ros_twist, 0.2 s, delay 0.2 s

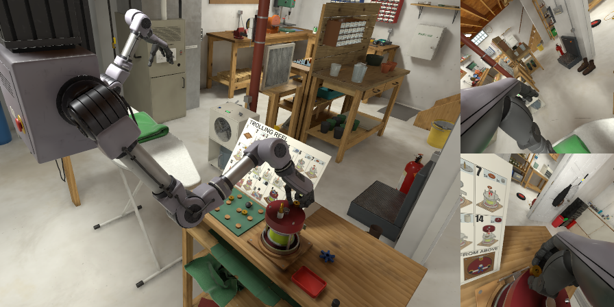R 555 -468 158, 0 0 -100, 60 -80 0, 20, tips 15 30 123, 22 64 124, 5 65 124, -12 42 57, -28 40 51. L 593 425 416, 0 0 -100, -100 0 0, 96, tips 15 12 123, 26 -105 124, 5 -106 125, -16 -106 122, -40 -102 103. Base. Camera -188 -869 805, 61 61 -51, 73 -68 7

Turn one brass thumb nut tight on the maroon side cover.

right_twist: {linear: {x: 0.002, y: 0.002, z: -0.001}, angular: {x: 0.01, y: -0.01, z: 0.27}}
right_gripper: {position: 0.024}
right_thumb: {thumb_x: 0.000, thumb_y: -0.013, thumb_z: 0.005}
right_index: {index_x: 0.000, index_y: 0.013, index_z: 0.003}
right_middle: {middle_x: 0.000, middle_y: -0.014, middle_z: 0.005}
right_ring: {ring_x: 0.000, ring_y: -0.005, ring_z: 0.025}
right_little: {little_x: 0.002, little_y: -0.005, little_z: 0.023}
left_twist: {linear: {x: 0.000, y: 0.000, z: 0.000}, angular: {x: 0.00, y: 0.00, z: 0.00}}
left_gripper: {position: 0.096}
left_thumb: {thumb_x: 0.000, thumb_y: 0.000, thumb_z: 0.000}
left_index: {index_x: 0.000, index_y: 0.000, index_z: 0.000}
left_middle: {middle_x: 0.000, middle_y: 0.000, middle_z: 0.000}
left_ring: {ring_x: 0.000, ring_y: 0.000, ring_z: 0.000}
left_little: {little_x: 0.000, little_y: 0.000, little_z: 0.000}
cmd_vel: {linear: {x: 0.000, y: 0.000}, angular: {z: 0.00}}
